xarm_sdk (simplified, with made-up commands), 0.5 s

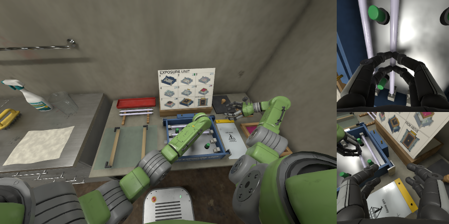R 562 -455 171, 39 66 -64, 86 -50 0, 62, tips 18 -39 146, 18 39 147, -18 39 147, -18 -39 147. L 479 -201 57, 28 0 -96, -96 0 -28, 0, tips 19 5 146, 18 -8 147, -18 -7 145, -18 8 146. Base. Camera 103 -7 773, 63 -5 -77, -8 -100 0
right.set_servo_cartesian([561.7, -455.2, 171.5, 179.8, -50.1, 60.0])
right.set_gripper_position(416)
right.move_thumb(18.4, -38.8, 146.2)
right.move_index(18.4, 39.0, 146.5)
right.move_middle(-18.4, 38.6, 146.8)
right.move_ring(-18.4, -38.6, 146.7)
left.set_servo_cartesian([479.4, -201.2, 56.6, -164.0, 0.0, -89.8])
left.set_gripper_position(0)
left.move_thumb(18.7, 4.6, 145.6)
left.move_index(18.4, -7.8, 147.1)
left.move_middle(-18.4, -6.9, 145.4)
left.move_ring(-18.4, 7.6, 146.1)
base.move(0.0, 0.0, 0.0)

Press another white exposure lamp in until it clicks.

right.set_servo_cartesian([565.2, -456.4, 169.6, 180.1, -50.0, 59.8])
right.set_gripper_position(419)
right.move_thumb(18.4, -38.5, 146.2)
right.move_index(18.4, 38.7, 146.5)
right.move_middle(-18.4, 38.9, 146.8)
right.move_ring(-18.4, -38.8, 146.7)
left.set_servo_cartesian([479.4, -201.4, 57.3, -165.0, 0.3, -89.9])
left.set_gripper_position(106)
left.move_thumb(18.8, 18.3, 146.9)
left.move_index(18.4, -18.1, 146.8)
left.move_middle(-18.4, -17.9, 146.7)
left.move_ring(-18.4, 18.0, 146.7)
base.move(0.1, 0.0, 0.0)
